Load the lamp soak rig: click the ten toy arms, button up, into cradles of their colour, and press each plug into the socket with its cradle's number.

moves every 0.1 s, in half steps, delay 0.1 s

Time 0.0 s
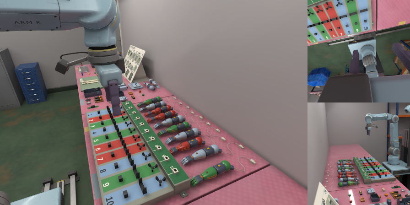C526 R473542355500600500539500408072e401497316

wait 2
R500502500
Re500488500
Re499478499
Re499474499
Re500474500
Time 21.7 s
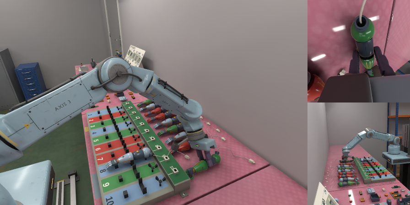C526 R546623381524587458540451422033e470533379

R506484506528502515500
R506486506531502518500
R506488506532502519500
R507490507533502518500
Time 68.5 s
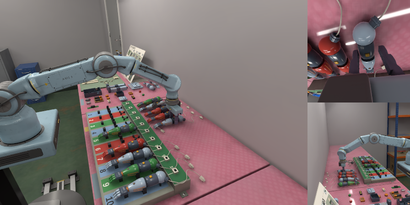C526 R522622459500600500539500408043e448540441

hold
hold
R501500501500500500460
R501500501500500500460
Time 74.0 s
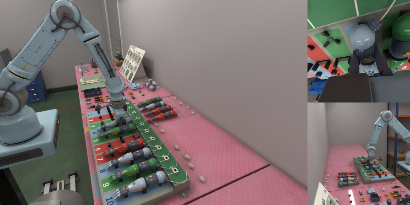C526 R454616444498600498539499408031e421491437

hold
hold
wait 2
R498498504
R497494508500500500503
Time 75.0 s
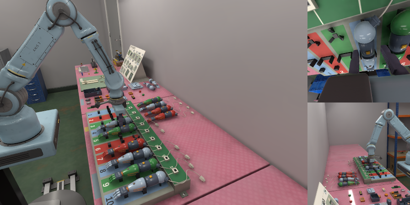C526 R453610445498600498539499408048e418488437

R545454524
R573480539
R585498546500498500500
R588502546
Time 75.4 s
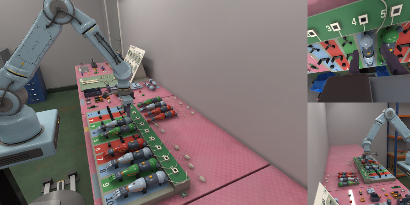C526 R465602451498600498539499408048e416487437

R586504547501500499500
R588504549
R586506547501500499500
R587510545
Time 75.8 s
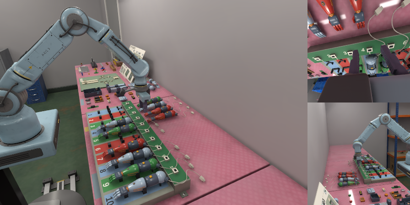C526 R487603462498600498539499408048e428500443

R587518545501500499500
R582526543
R574534540503500497500
R567538536
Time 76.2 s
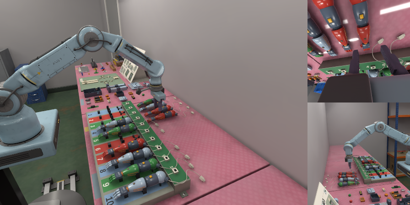C526 R503607470499600499540500408048e435513447

R549532525
R532524516
R515512507
hold
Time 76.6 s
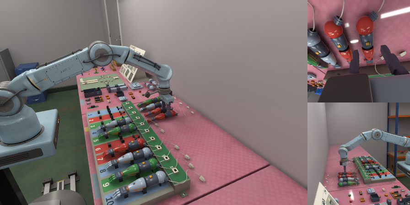C526 R512614475499600500540500408048e442529450

hold
hold
R501512499500500500497
R503524497
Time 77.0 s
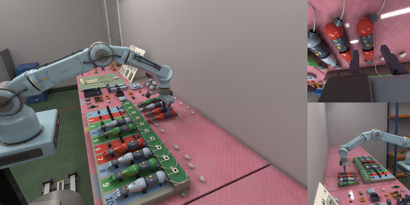C526 R513614475500600500540500408048e442530450

R504536496500500500496
R503540494501500499500
R503534494
R502524496
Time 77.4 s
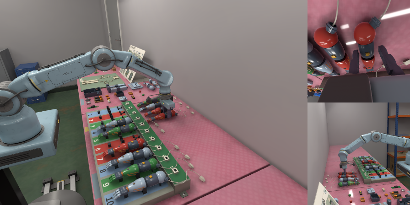C526 R513622474500600500540500408043e444535450

R501512499
hold
hold
R500500500500500500460
R500500500500500500460
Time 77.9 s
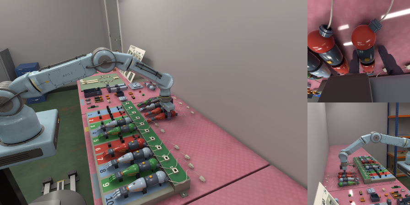C526 R514624474500600500540500408043e445536450

R500500500500500500460
R500500500500500500464
hold
hold
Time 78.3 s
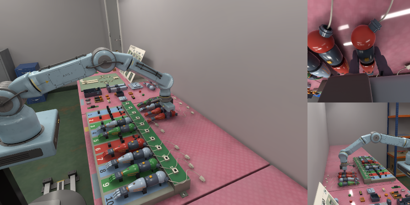C526 R514624474500600500540500408031e445536450

hold
hold
R500482500
R499462499
R499434499
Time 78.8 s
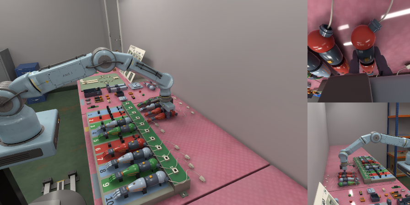C526 R514623474500600500540500408030e444535450

R502420493
R509430463499500501500
R517452428
R521478409499500501500
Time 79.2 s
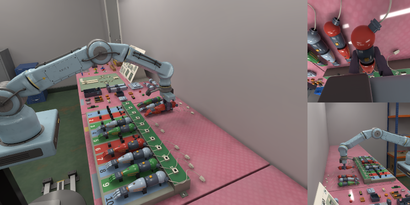C526 R514608470500600500540500408030e442526447

R521492400497500503500
R515500400
R505502398
R474500409497500500500
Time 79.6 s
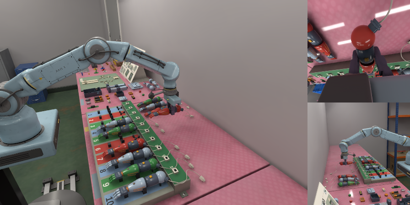C526 R518605449498600499539500408030e444523436

R445504422
R424504440
R411504450
R405504458
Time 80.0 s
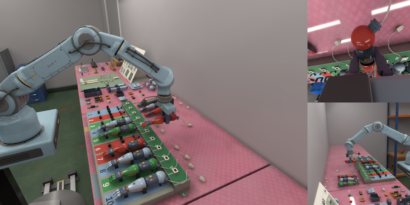C526 R507606432499600498539498408030e439511427

R405506458
R406508457
R406506457
R410504461
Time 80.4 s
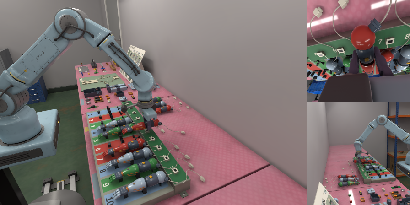C526 R486607423499600498539498408030e430497422

R419504464
R438504473
R459502481
R480502491
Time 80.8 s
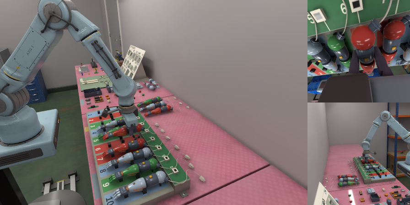C526 R469608416499600498539498408030e423490417

R494500497
hold
hold
hold
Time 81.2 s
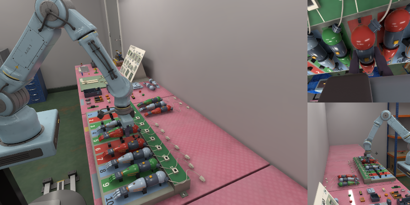C526 R466608414498600498539499408030e422489417

hold
hold
hold
hold
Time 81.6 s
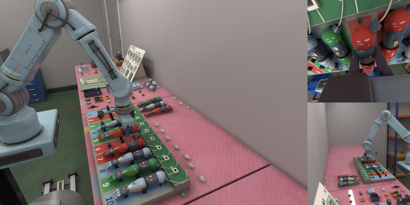C526 R466608414498600498539499408030e422489417

R500502500
R500514500
R500528503503500500500
R500536503
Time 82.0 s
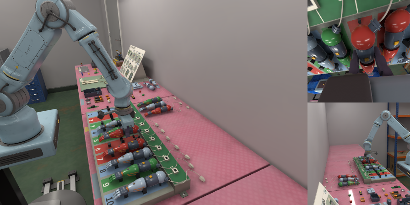C526 R466609414498600498539499408030e423490417

R500536500
R500530500
R500524500
R500520500
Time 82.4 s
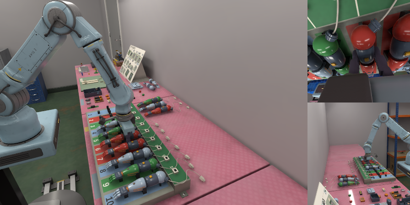C526 R466616415499600499539499408031e427494416

hold
hold
R500508500
R500500500500500500500
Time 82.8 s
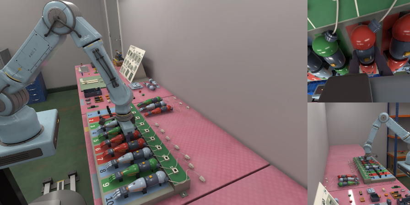C526 R466616415499600498539499408030e427494416

R500498500
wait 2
R500500500
R500502500500500500510
hold
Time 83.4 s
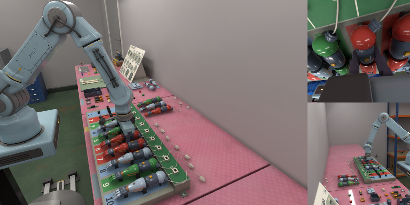C526 R466616415499600498539499408030e427494416

hold
hold
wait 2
R500500503
R498494507500502500503
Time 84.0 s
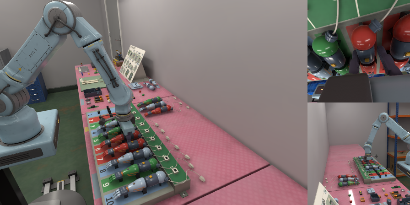C526 R466616415499600499539499408041e427494416

R497478506
R498460504500500500505
R505442511
R515434527
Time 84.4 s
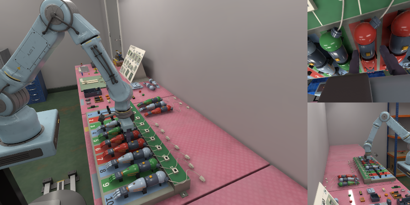C526 R466612416499600499539499408048e424491417

R530456557
R543486583
R550502596
R549502595
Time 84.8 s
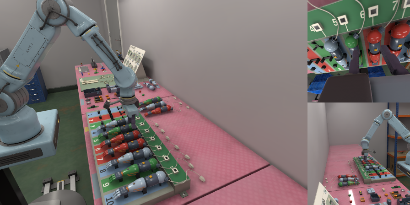C526 R474602430499600498539499408048e422490426

R550502596
R549504595503500500500
R549504595
R549502595
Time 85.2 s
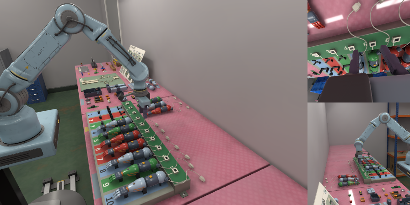C526 R484603448499600499539499408048e426496435

R550504596
R549506595
R549514592
R549524592501500499500
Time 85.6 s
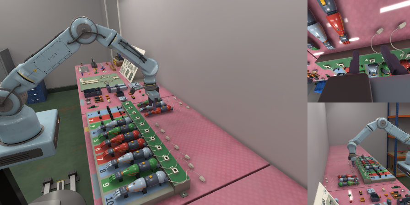C526 R495603469499600499539500408048e432507446

R545536582
R538540572
R528536553
R519526534
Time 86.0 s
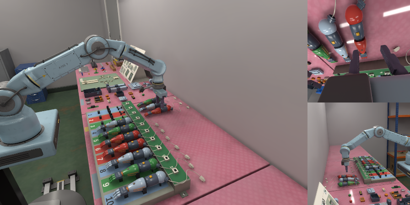C526 R505610487499600500539500408048e438526457

R509512516
hold
R500500500
hold
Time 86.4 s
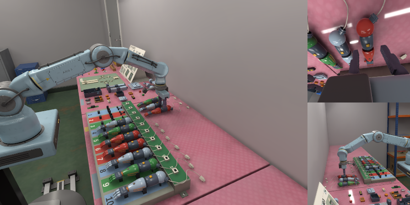C526 R508614492500600500539500408048e439533460

R500502500500498500497
R500512497
R502524496501500499496
R502534496501500499500
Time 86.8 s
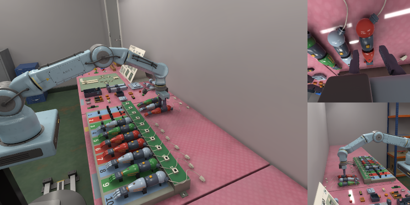C526 R508616491500600500540500408043e439533459

R503538494
R503534494
R503524494
R500512497
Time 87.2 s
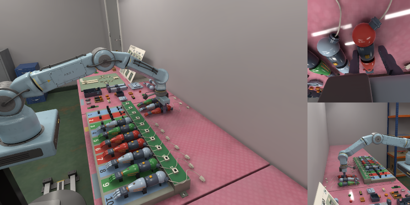C526 R508624490500600500540500408043e441538459

R501504499
hold
R500500500
R500500500500500500460
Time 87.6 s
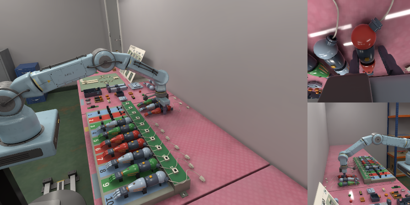C526 R509624490500600500540500408043e441538459

R500500500500500500460
R500500500500500500460
R500500500500500500466
hold
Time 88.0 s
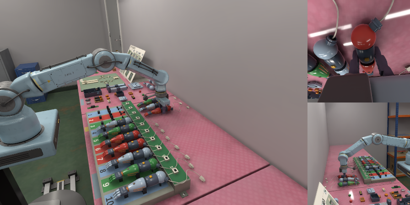C526 R509624490500600500540500408031e441538459

hold
hold
hold
R500482500
R500458500
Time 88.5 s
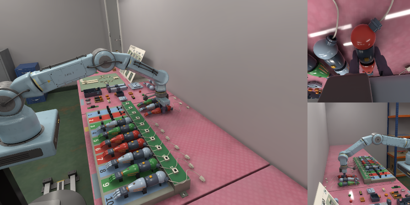C526 R509624490500600500540500408030e441538459

R499430501
R490418504
R459432512497500503500
R426458518
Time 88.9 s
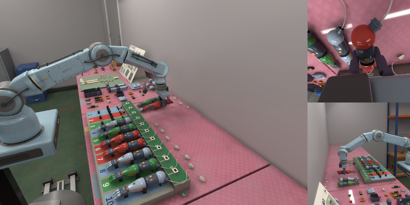C526 R508611490501600501540500408030e438530458

R405482510497500503500
R400496493497500503500
R396504478
R399506466
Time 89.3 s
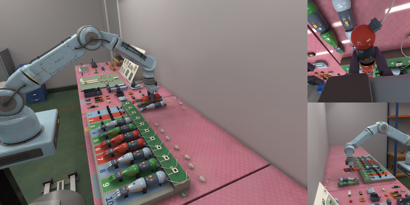C526 R489605492499600499540499408030e428512460

R402506458
R402506455499500501500
R402506455
R404506457
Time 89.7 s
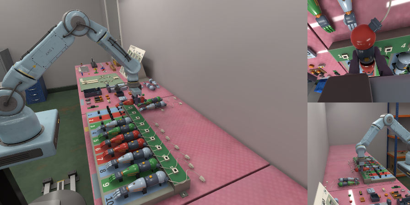C526 R467607484499600499540499408030e418497457

R408506458
R416506461
R436504470
R459502481
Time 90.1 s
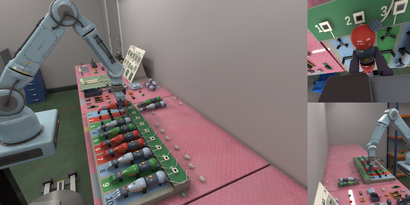C526 R445608475498600498540499408030e408487453

R479502490
hold
hold
hold
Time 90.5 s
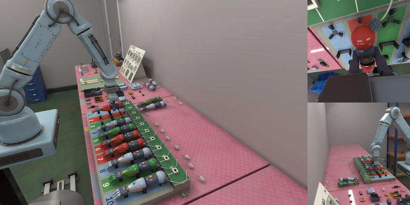C526 R441608473498600498540499408030e407486453

hold
hold
hold
hold
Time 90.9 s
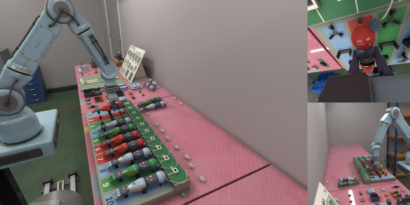C526 R441608473498600498540499408030e407486453

hold
R500514500499498499500
R500530500499498496500
R501536501
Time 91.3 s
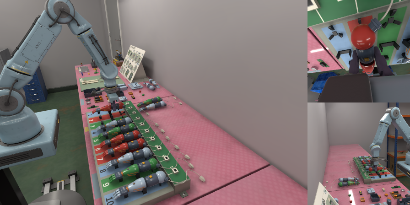C526 R441609473498600498540499408030e408487454

R500536500
R500530500
R500524500
R500520500
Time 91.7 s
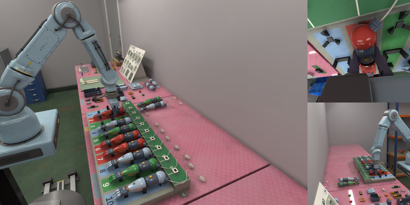C526 R441616473500600498540498409031e411491457

hold
hold
R500508500
R500500500500500500500
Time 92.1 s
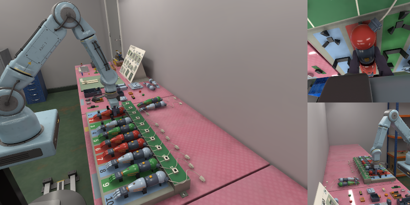C526 R441616473501600498540497409030e411491457

R500496500
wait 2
R500500500
R500502500500500500510
hold
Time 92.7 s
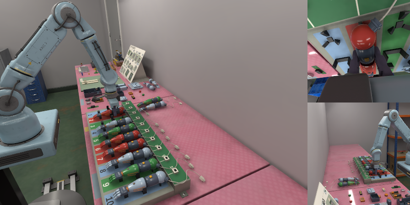C526 R441616473501600498540498409030e410491457

hold
hold
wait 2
R500500503
R497494506
